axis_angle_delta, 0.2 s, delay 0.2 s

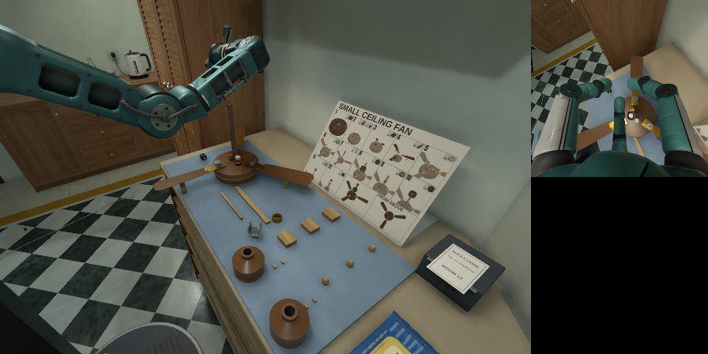R 613 278 350, 21 75 -63, 57 -61 -54, 28, tips 0 -22 152, 19 11 152, -19 11 152. Base. Camera 277 -506 566, 43 69 -58, 84 -54 -2

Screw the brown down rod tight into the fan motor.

position: -0.3 -2.7 -1.5; rotation: -0.95 0.30 0.10 36.0; thumb: 0.0 0.0 0.0; index: 0.0 0.0 0.0; middle: 0.0 0.0 0.0
base: 0.0 0.0 0.0
